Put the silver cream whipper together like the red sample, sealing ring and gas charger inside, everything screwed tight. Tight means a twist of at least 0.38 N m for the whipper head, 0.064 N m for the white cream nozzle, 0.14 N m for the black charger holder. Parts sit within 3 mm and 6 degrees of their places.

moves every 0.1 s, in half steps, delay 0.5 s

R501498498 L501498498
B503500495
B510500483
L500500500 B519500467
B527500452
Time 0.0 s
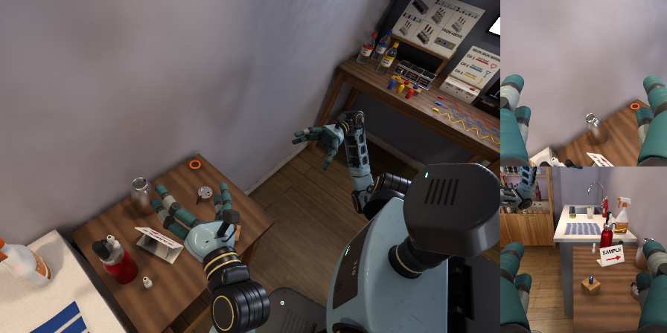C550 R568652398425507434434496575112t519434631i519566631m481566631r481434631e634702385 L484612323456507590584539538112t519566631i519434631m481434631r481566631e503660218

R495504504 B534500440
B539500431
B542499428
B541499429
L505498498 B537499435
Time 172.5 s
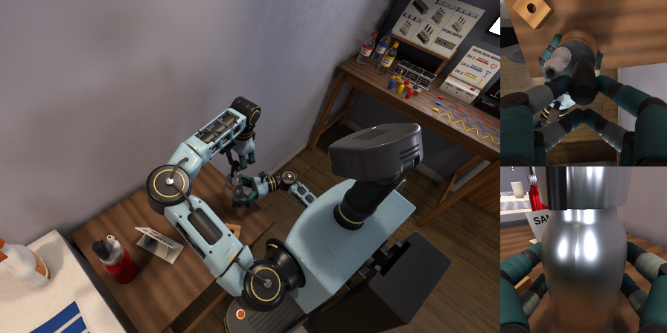C550 R508713392404508471471500596066t518459631i519542631m481542631r481458631e612710351 L511675398500600500438501578019t519517630i519482631m481495626r481505626e470625334

Rt500479500i500520500m500519500r500479500 Lt499533500i500468499m500460504r500540504
Rt500488500r500486500 Lt500536500i500463500m500454503r500546503
Rt500497500 Li500476500m500468501r500532501
Li500484500m500478499r500522499
Lt500503500i500493499
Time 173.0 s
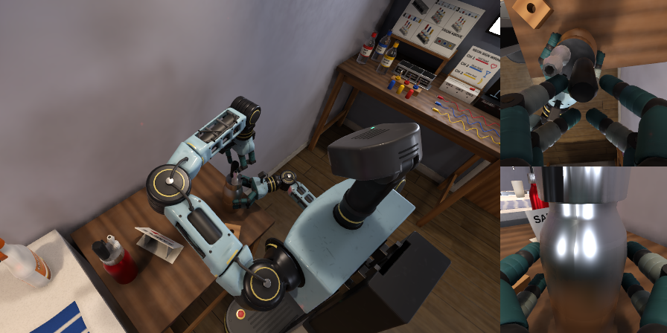C550 R508713392405509471471500596081t519451631i519548631m481549631r481452631e612711351 L511674398500600499438501579034t519526631i519475631m481486628r481513628e470625334

hold
hold
hold
R501498498 L501488498
L501470498
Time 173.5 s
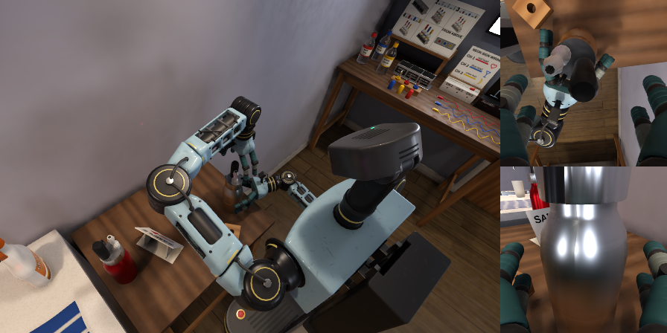C550 R508713392405509471471500596112t519434631i519566631m481566631r481434631e612711351 L511674398500600500438500579112t519566631i519436632m481437632r481563632e470625334

L501456498
R501496498 L499450497502498501500
L488450489504492502500
L469450477506480501500e482476466
R511496501 L441448458512460499500e461476432
R524494506 L412444436520436497500e444478396
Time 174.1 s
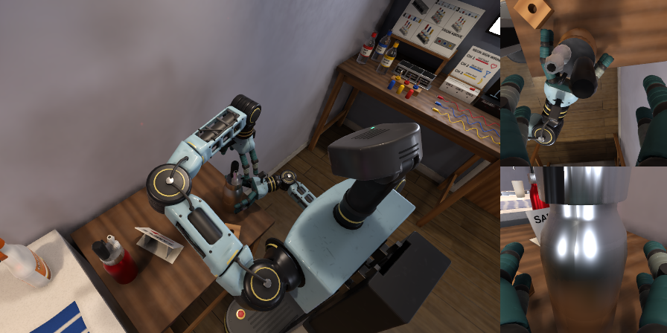C550 R508713392405509471471500596112t519434631i519566631m481566631r481434631e612711351 L511673398500600500438501579112t519566631i519434631m481434631r481566631e470625334

R542490511 L395446420523420494500
R558484514 L388450412524414492500
R565478518 L400460419523424491500
R567468519e532498503 L422468437514444494500
R568456522e529498504 L450478458509466496500
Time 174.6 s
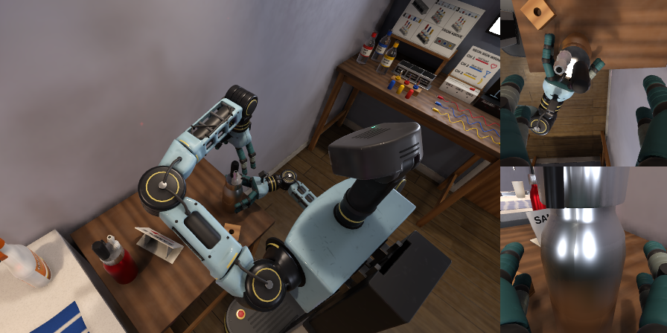C550 R509713392405509471471500596112t519434631i519566631m481566631r481434631e613710351 L505662395500600504428497569112t519566631i519434631m481434631r481566631e468620329

R575444525e531496505 L473488479
R573440524
R565448518 L499498497
R546464511
R525480504
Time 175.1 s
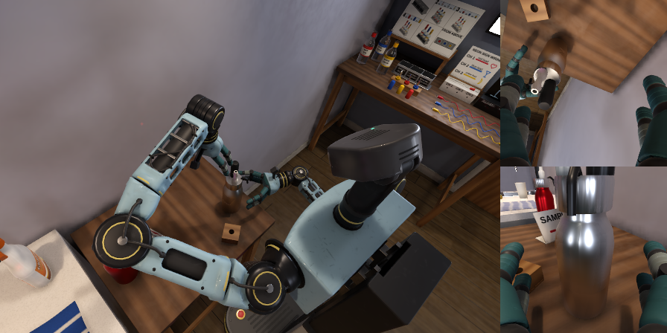C550 R520708395405509471471500596112t519434631i519566631m481566631r481434631e619710351 L484653380499598520403494524112t519566631i519434631m481434631r481566631e456620303

hold
hold
hold
hold
hold
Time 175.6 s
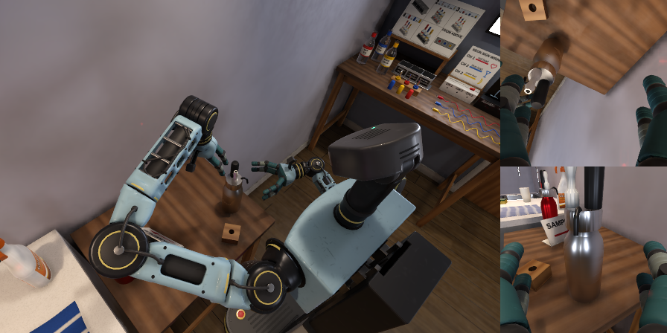C550 R533699399405509471471500596112t519434631i519566631m481566631r481434631e626709352 L482652378498598521402494520112t519566631i519434631m481434631r481566631e456621299

hold
hold
hold
hold
hold
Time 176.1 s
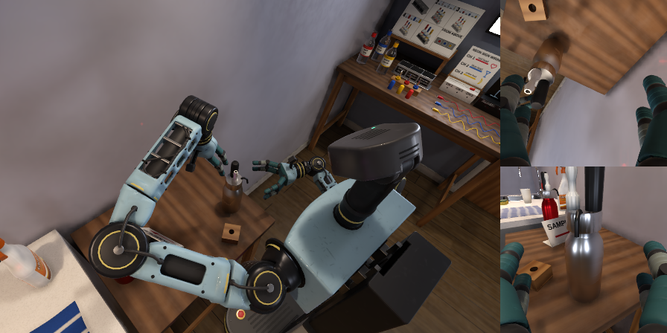C550 R533698399405509471471500596112t519434631i519566631m481566631r481434631e626709352 L482652378498598521402494520112t519566631i519434631m481434631r481566631e456621299

hold
hold
hold
hold
hold
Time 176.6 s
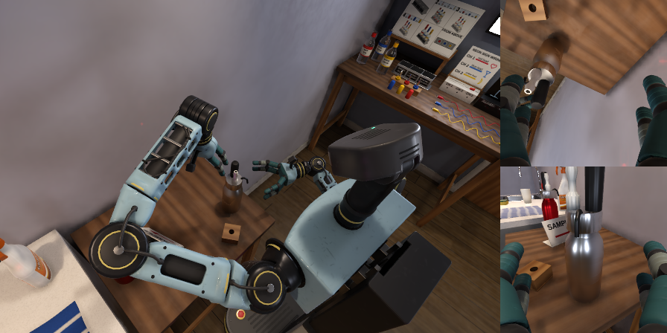C550 R533698399405509471471500596112t519434631i519566631m481566631r481434631e626709352 L482652378498598521402494520112t519566631i519434631m481434631r481566631e456621299

done
